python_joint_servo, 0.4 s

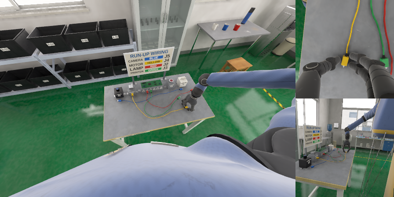R joints 75 65 -113 114 -58 -20 115, 531 -427 22, -1 1 -100, 94 34 0, 24, tips 0 -24 176, 15 23 178, -15 23 178. Torso joints 882. Camera 124 -14 883, 53 -4 -85, -9 -100 0
arm.servo_j([1.309, 1.135, -1.977, 1.990, -1.011, -0.346, 2.000])
arm.gripper.move(0.024)
arm.move_thumb(0.000, -0.024, 0.176)
arm.move_index(0.015, 0.023, 0.178)
arm.move_middle(-0.015, 0.023, 0.178)
torso.move(0.882)

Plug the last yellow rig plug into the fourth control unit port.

arm.servo_j([1.306, 1.134, -1.976, 1.987, -1.010, -0.345, 1.998])
arm.gripper.move(0.002)
arm.move_thumb(0.000, -0.017, 0.177)
arm.move_index(0.015, 0.015, 0.178)
arm.move_middle(-0.015, 0.016, 0.178)
torso.move(0.881)
